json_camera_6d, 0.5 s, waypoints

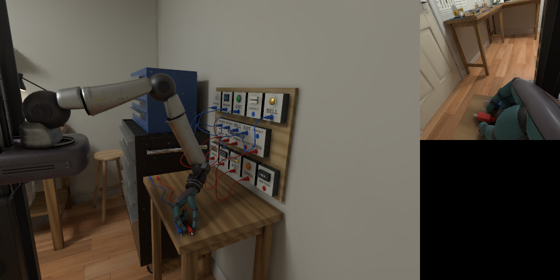R -70 288 697, 30 83 -46, -89 7 -46, 10, tips 15 29 124, 15 65 125, 7 44 74, -10 40 66, -21 39 60. Base. Camera 456, 4 -97 -23
{"arm": {"position": [-0.070, 0.288, 0.697], "rotation": [0.351, -0.548, -0.759, -0.886, 0.068, -0.459], "gripper": 0.010, "thumb": [0.015, 0.029, 0.124], "index": [0.015, 0.065, 0.125], "middle": [0.007, 0.044, 0.074], "ring": [-0.010, 0.040, 0.066], "little": [-0.021, 0.039, 0.060]}, "base": [0.000, 0.000, 0.000]}

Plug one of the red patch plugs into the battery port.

{"arm": {"position": [-0.070, 0.292, 0.698], "rotation": [0.352, -0.547, -0.759, -0.885, 0.069, -0.460], "gripper": 0.005, "thumb": [0.015, 0.033, 0.124], "index": [0.015, 0.062, 0.125], "middle": [0.007, 0.043, 0.073], "ring": [-0.010, 0.040, 0.066], "little": [-0.022, 0.039, 0.060]}, "base": [0.000, 0.000, 0.000]}
